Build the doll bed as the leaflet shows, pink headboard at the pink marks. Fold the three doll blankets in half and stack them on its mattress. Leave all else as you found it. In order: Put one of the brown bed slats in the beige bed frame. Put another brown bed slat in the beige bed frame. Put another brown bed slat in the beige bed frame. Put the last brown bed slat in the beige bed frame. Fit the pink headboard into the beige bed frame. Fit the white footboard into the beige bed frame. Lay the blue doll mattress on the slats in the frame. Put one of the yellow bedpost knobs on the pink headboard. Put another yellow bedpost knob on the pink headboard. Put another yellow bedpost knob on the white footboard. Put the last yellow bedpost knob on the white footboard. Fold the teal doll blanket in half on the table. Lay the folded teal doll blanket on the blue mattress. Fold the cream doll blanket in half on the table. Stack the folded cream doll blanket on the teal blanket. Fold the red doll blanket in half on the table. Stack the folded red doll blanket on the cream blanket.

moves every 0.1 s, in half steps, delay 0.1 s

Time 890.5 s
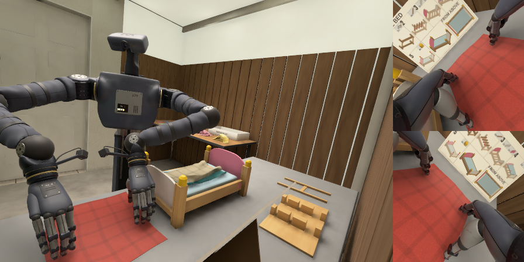C509 R424594350501600499582499442096t515488623i521605625m504606625r487607622l473601604e333525396 L460594382501600499448501585096t515512623i521396625m504393625r487393622l473399604e515516436

hold
hold
hold
R504504504 L500502500
R507508505 L500506500
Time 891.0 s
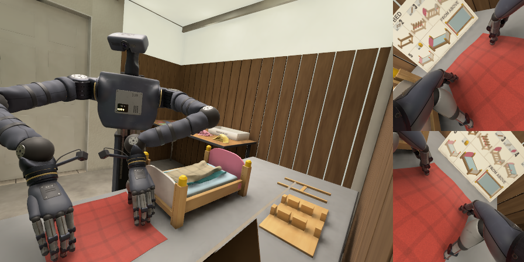C509 R424594350501600499581499442096t515488623i521605625m504606625r487607622l473601604e333525396 L460594382501600499448501585096t515512623i521396625m504393625r487393622l473399604e514516436

R504508504 L500508500
R500506500 L500506500
R500504500 L500504500
R500504500 L500504500
